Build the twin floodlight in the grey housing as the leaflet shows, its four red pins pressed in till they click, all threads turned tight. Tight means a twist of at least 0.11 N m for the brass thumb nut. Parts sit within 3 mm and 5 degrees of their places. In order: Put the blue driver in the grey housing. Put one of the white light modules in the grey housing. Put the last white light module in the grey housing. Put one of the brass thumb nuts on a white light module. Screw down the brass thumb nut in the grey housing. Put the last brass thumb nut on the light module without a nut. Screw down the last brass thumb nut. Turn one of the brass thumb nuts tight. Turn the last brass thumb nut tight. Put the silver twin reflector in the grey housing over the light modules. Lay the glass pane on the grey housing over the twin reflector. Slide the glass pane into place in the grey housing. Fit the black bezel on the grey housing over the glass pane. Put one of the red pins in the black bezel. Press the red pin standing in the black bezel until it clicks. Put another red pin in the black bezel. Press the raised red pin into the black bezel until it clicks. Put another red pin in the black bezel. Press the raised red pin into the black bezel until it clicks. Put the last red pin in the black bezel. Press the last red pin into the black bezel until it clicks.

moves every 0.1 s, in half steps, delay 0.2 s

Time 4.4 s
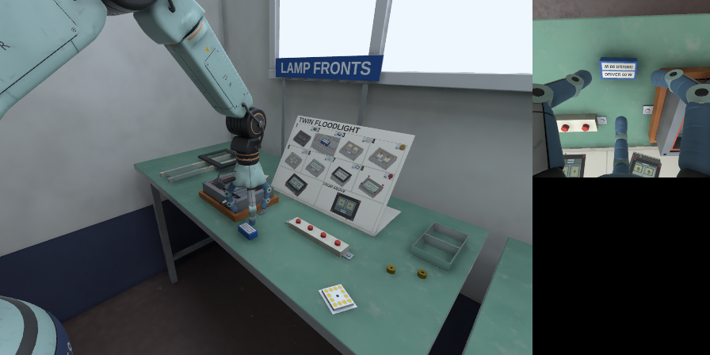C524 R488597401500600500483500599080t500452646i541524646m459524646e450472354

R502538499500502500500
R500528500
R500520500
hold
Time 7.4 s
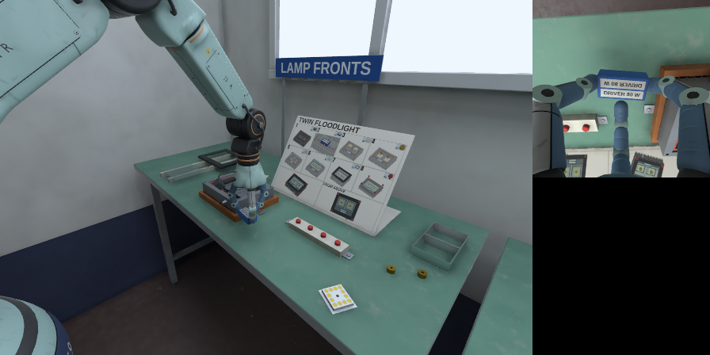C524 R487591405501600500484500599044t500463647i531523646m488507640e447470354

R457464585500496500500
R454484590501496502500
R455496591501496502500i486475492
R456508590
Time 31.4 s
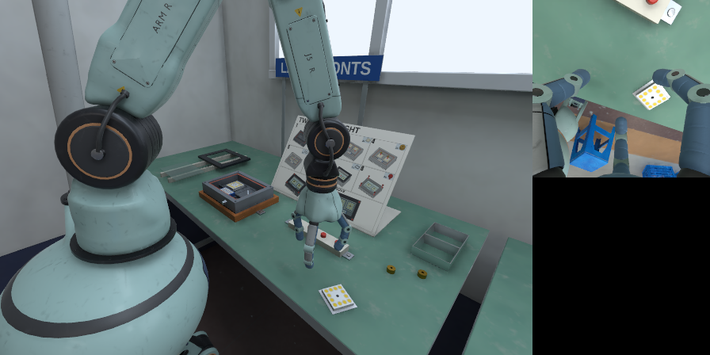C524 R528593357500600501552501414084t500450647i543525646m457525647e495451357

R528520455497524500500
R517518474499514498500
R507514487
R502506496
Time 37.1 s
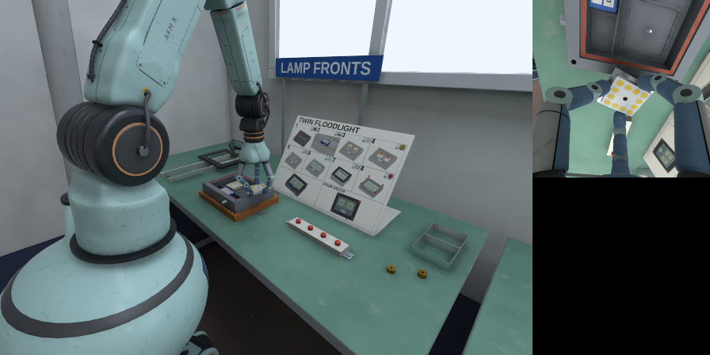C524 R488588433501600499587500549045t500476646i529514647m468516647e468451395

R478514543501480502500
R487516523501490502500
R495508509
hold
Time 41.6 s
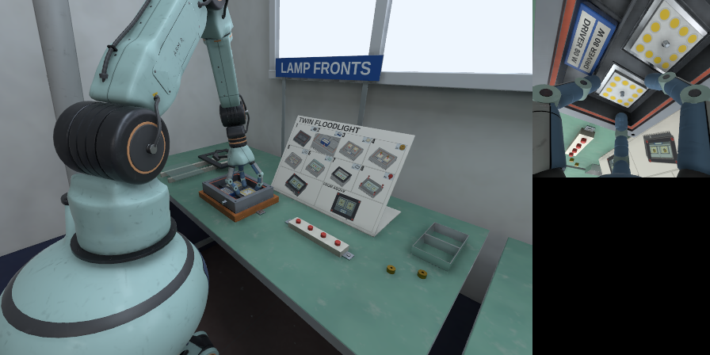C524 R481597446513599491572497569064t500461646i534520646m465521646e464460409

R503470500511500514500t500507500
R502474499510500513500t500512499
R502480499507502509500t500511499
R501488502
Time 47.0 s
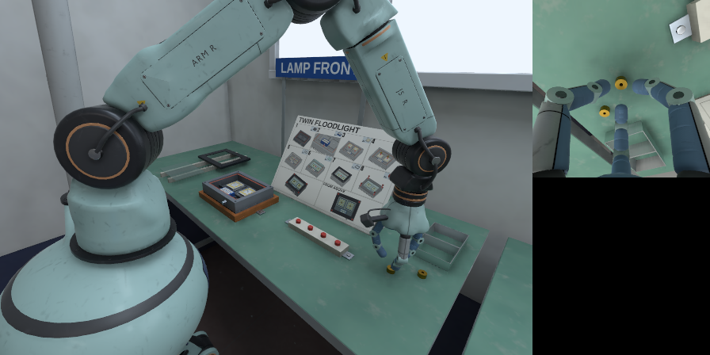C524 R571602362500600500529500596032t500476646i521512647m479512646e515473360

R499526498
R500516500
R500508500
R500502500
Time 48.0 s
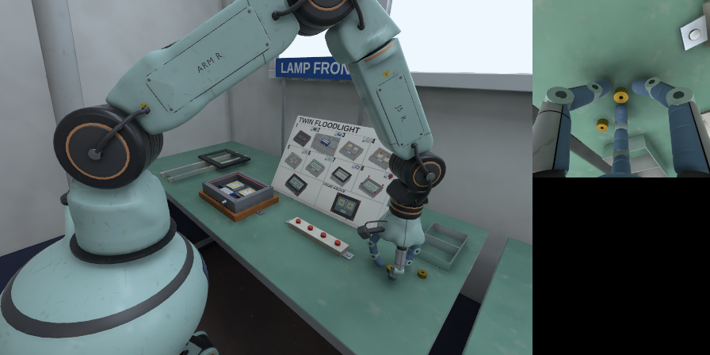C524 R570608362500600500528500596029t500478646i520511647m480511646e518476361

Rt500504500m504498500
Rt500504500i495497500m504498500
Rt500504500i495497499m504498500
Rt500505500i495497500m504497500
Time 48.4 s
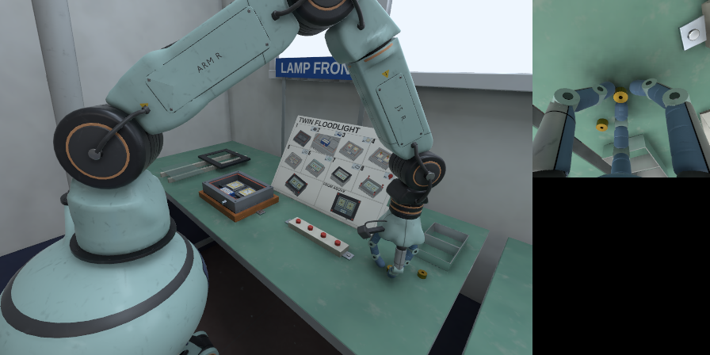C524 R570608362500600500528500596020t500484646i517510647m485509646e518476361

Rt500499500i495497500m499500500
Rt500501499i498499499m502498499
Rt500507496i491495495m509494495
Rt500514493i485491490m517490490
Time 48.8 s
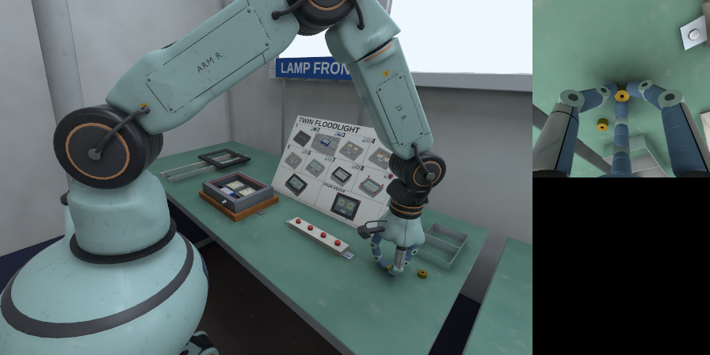C524 R570608362500600500529500596016t500485647i514508647m486509647e518476360

Rt500517492i481489488m521488487
Rt500516492
Rm519489488
Rm519488488
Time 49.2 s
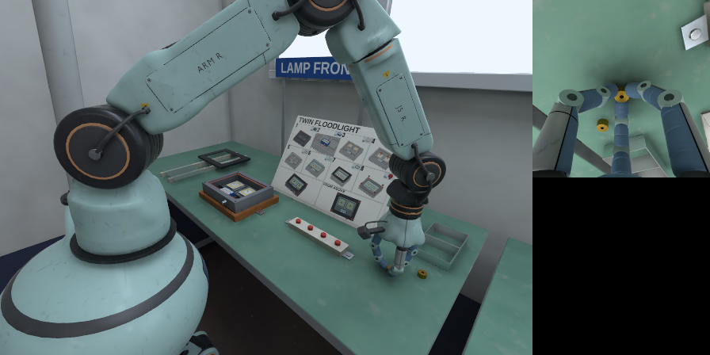C524 R570608362500600500529500596012t500487646i513507646m488508646e518476360

hold
hold
R500494500
R498486501
R492478509500494500500
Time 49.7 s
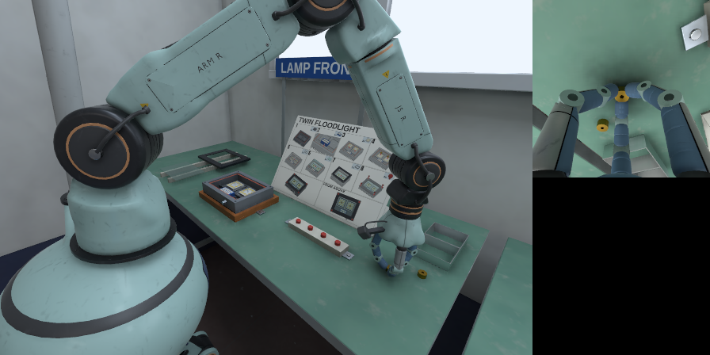C524 R570608362500600500529500596012t500487646i513507646m488508646e517476361

R482474519500488500500
R463472537500474500500
R442470556500462500500
R428470567500452500500
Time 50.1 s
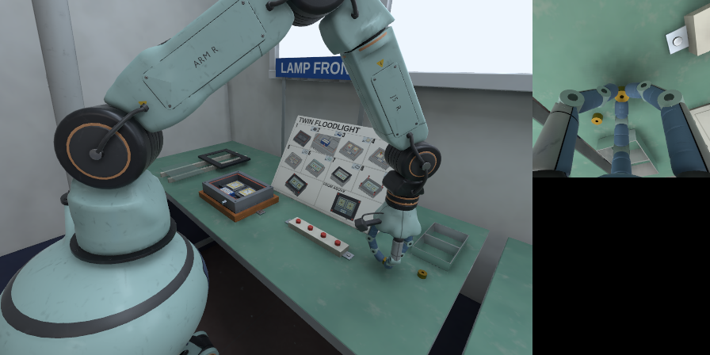C524 R568603365500600500522500598012t500487646i513507646m488508646e515473361

R423472573500446500500
R419476578500444500500
R419478578500442500500
R419480576500442503500
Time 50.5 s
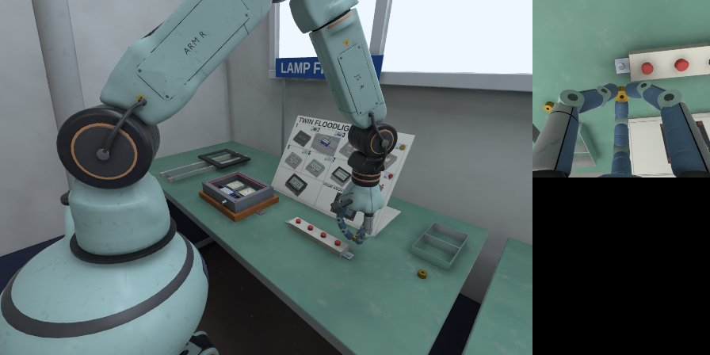C524 R550596382501600500480500598012t500487646i513507646m488508646e502461371

R419482576500440503500
R419486578500440500500
R419486578500438500500
R419486578501436502500
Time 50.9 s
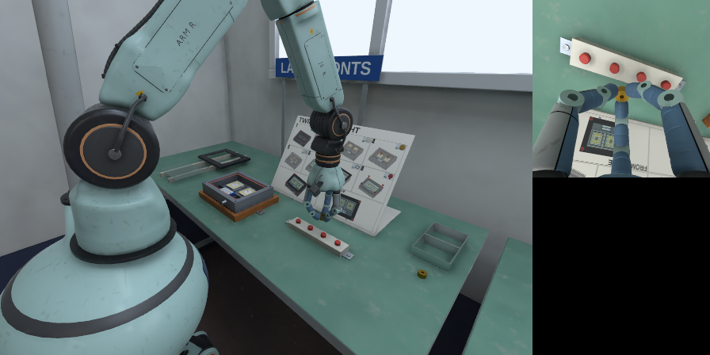C524 R535593397501600500443501582012t500487646i513507646m488508646e494457377

R419488578501436502500
R418490577501436502500
R419490578501436502500
R418492580500436500500
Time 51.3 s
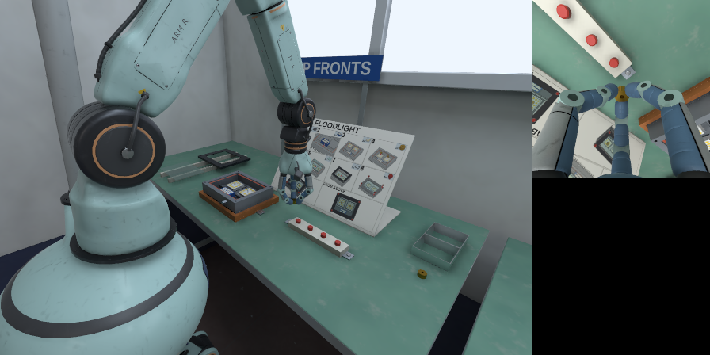C524 R515590416501600500409501541012t500487646i513507646m488508646e482452386

R418494580500436500500
R416494578500436503500
R418496577500436503500
R419498578501436502500
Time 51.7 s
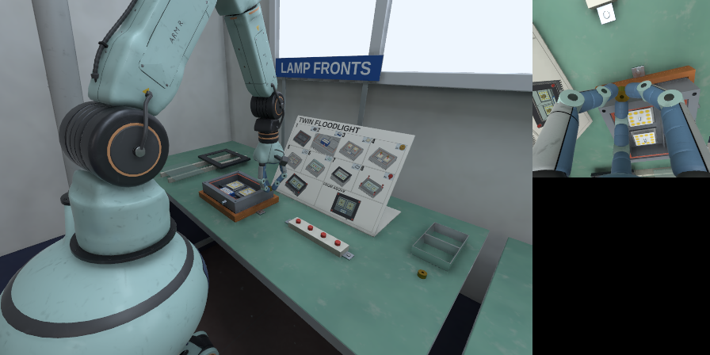C524 R499588431501600500400501499012t500487646i513507646m488508646e475452391

R418500580501438502500
R418506577501440502500
R424510572500444500500
R440518560500454500500
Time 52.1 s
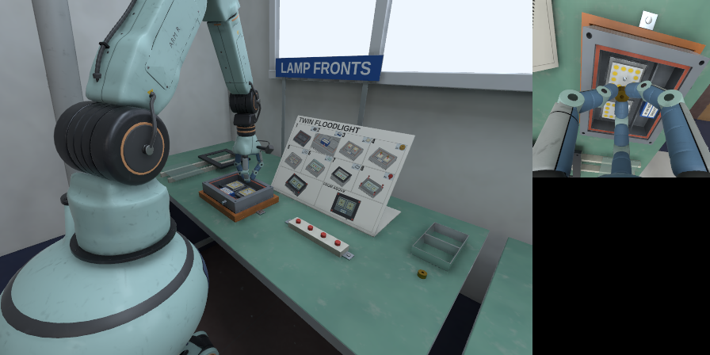C524 R479588451501600500414500448012t500487646i513507646m488508646e465455402

R456524542501468502500
R477526523501482502500
R492524506
R500516500
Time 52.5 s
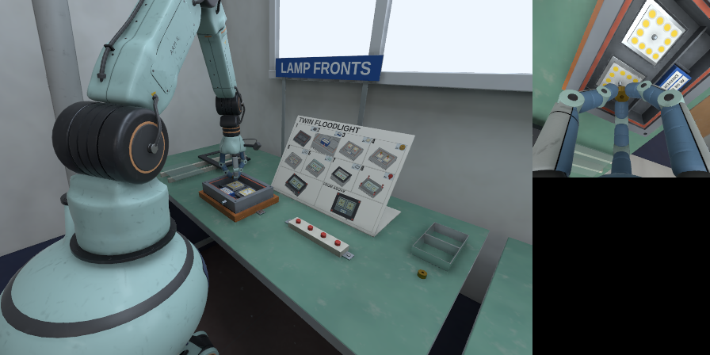C524 R469593460501600499431500428012t500487646i513507646m488508646e460460410

hold
hold
hold
R504500499503502500500
R506502498
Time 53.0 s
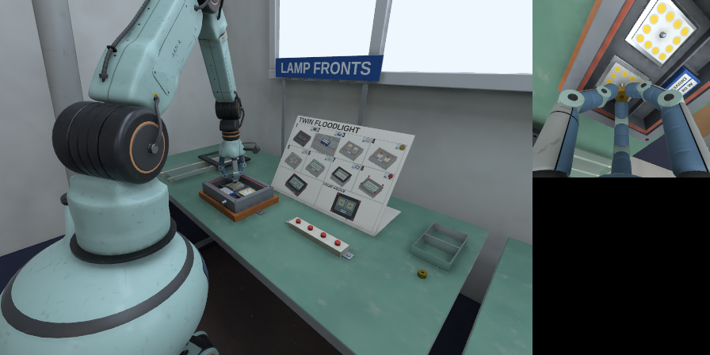C524 R469595460500600500431500428012t500487646i513507646m488508646e461462411

R506504498
R502504499500498500500
R500506500500486500500
R500506500500474500500
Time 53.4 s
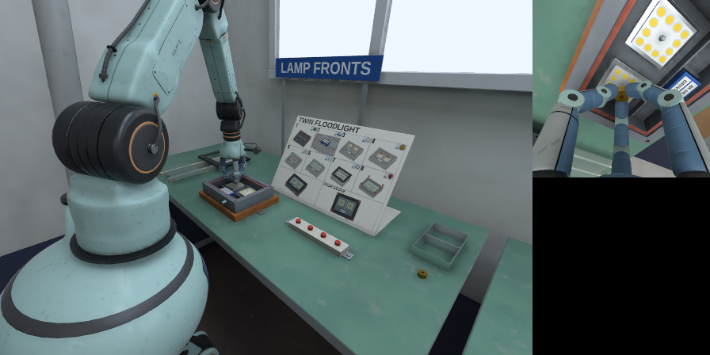C524 R470596460500600501430501428012t500487646i513507646m488508646e461462411

R500506500500468500500
R500508500500464500500
R500508500500462500500
R499506498500466500500
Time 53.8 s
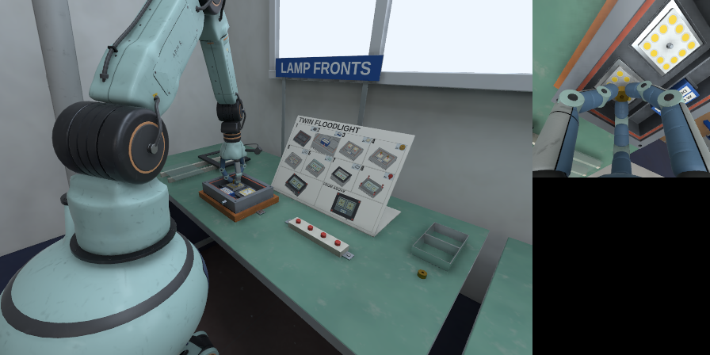C524 R470597460500600501443501418012t500487646i513507646m488508646e462462411

R502504499499478498500
R502502499
R502502499500500500500
hold
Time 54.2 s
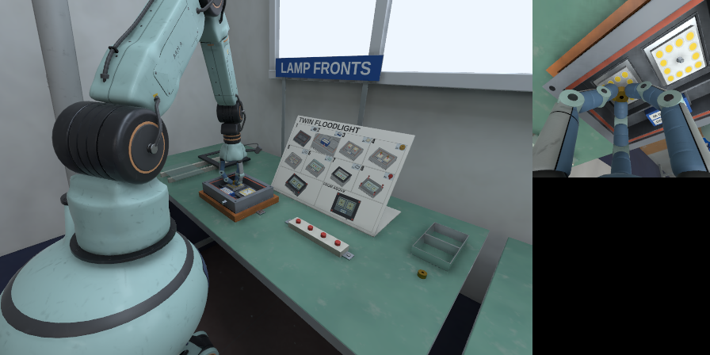C524 R470598460500600500464500407012t500487646i511507646m487507646e462463412

hold
R500502500500546500500
R502502499500592500500
R502502499500610503500
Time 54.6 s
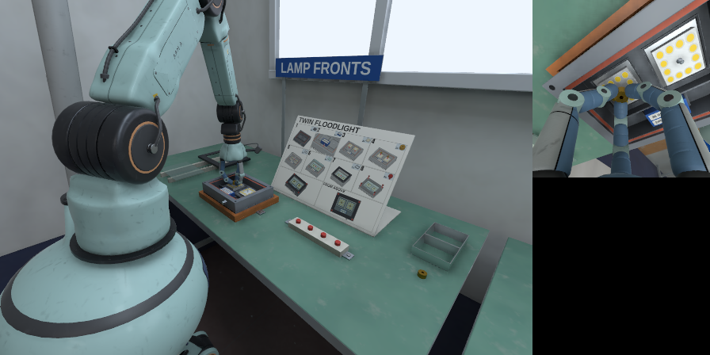C524 R470598460500600501460501408012t500487646i512507646m487507646e462463412

R500502500500612503500
R500502500498614501500
R500502500498612501500
R500502500501612502500
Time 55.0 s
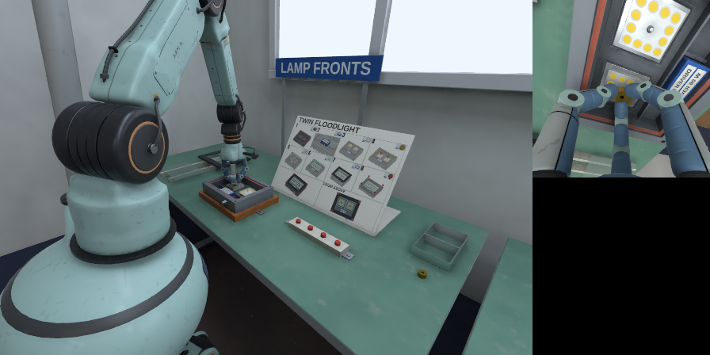C524 R470598460500600501406500465012t500487646i512507646m488508646e462463412

R500502500501614502500
R500502500500614503500
R501502502500612503500
R501502502498612501500
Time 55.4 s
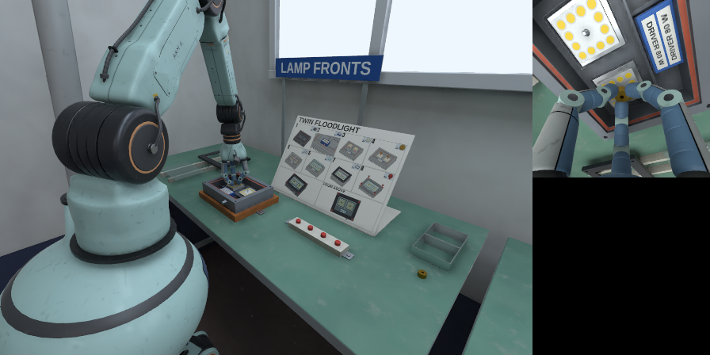C524 R470598460500600501411500546012t500487646i512507646m488508646e462463412

R501502502498612501500
R501502502500612503500
R501502502501612502500
R501502502501612502500t499515492m517487488
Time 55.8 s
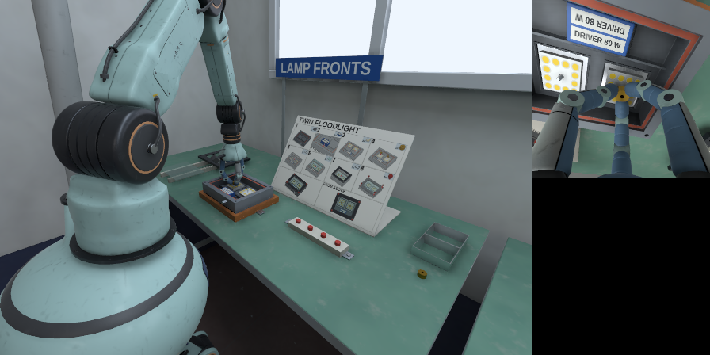C524 R470598460500600500464500593012t500487646i513506646m489508646e462463412

R501502502501612502500
R501502502500614503500
R501502502500612503500
R501502502500610500500
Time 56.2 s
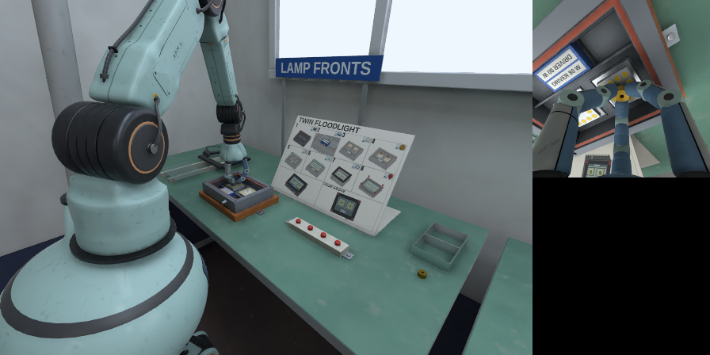C524 R470598460500600501553499584012t500487646i513506646m489507646e462463412

R501502502500612500500
R503502500501612502500
R503502500501614502500
R503502500500612503500
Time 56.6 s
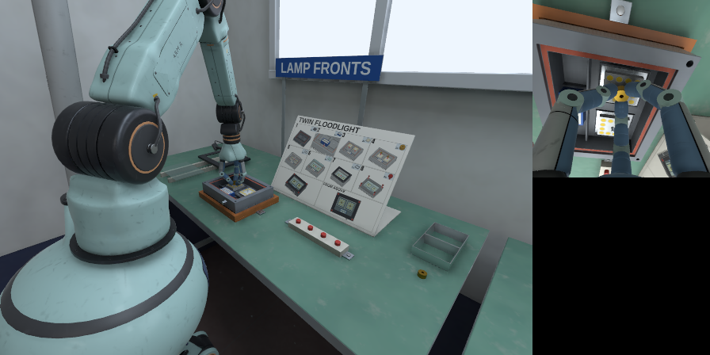C524 R470598460500600500596500529012t500486646i513506646m488507646e462463412

R503502500500612503500
R503502500500612500500
R501502502500614500500
R500502500500612503500i482492489
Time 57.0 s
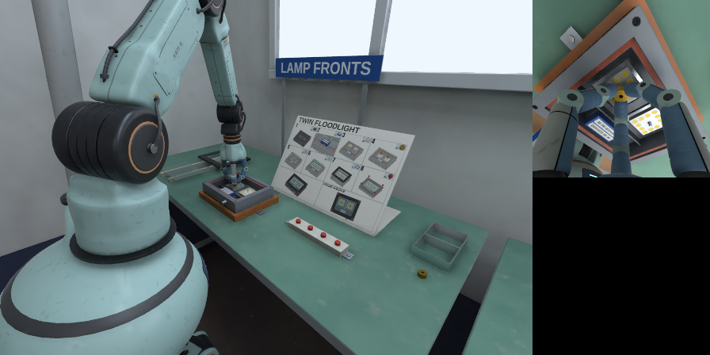C524 R470598460500600501579501439012t500486646i513506646m488506646e462463412

R502502499500604503500
R502502499500566500500
hold
hold
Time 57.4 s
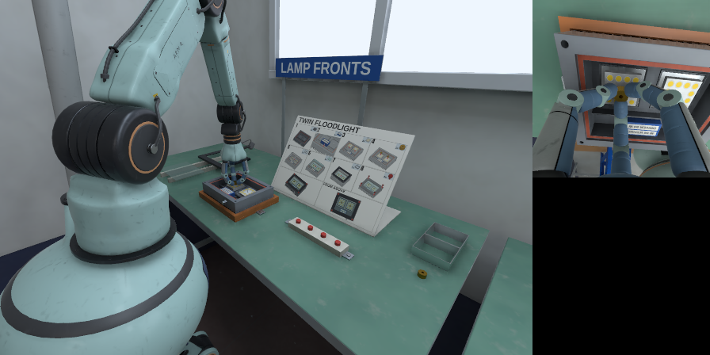C524 R470598460500600501515501401012t500486646i512506646m488506646e462463412

hold
Rt500509496i491495495m510494495
Rt500499500i499500500m501500500
Rt500498500i502501500m498501500
Rt500496500i503502500m497502500
Rt500494500i506503500m495503500
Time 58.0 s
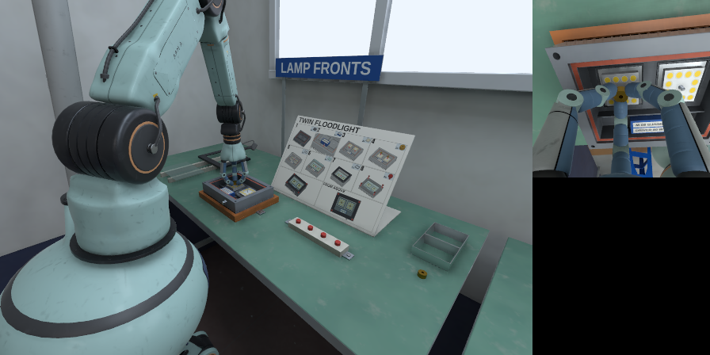C524 R470598460500600501511501401015t500484647i513507646m486507647e462463412

Rt500494500i505503501m495503500
Rm497502500
Rt500499500
R500500503500476500500i501501500m500501500
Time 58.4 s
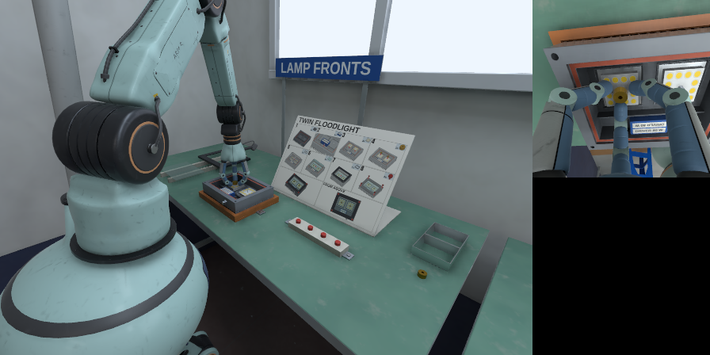C524 R470598460500600501511501401027t500478647i518510647m481510646e462463412

R500498503500432500500
R498496501499402498500
R498496501500392497500
R500500500502390499500
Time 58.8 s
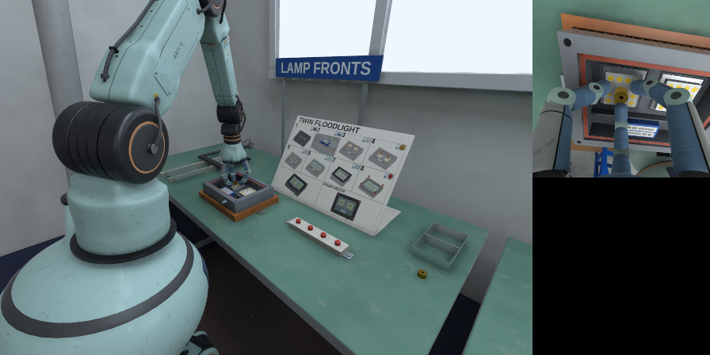C524 R470598460500600501543501410028t500478647i519511647m481511646e462463412

R500500500500390500500
R500500500499390498500
R500500500500388497500
R500500500502388499500
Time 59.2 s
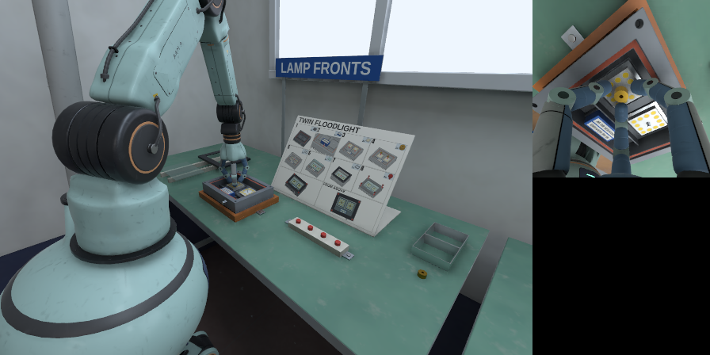C524 R470598460500600500595500470028t500478647i519511647m481511646e462463412

R500500500500390500500
R500500500499390498500
R500500500500388497500
R500500500500390497500
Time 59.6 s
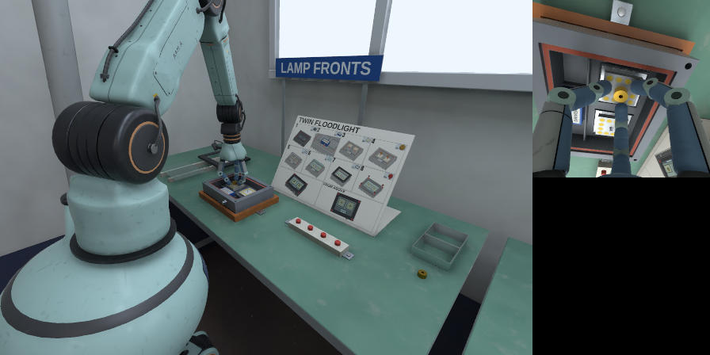C524 R470598460500600500581500559028t500478647i519511647m481511646e462463412

R500500500499390498500
R500500500499390498500
R501500502500390500500
R500500500500390500500
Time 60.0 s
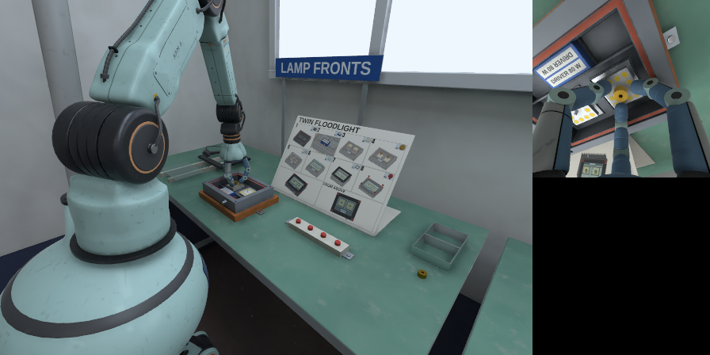C524 R470598460500600500511500599028t500478647i519511647m481511646e462463412

R500500500500390497500
R500500500500390497500
R500500500500392497500
R500500500500390500500
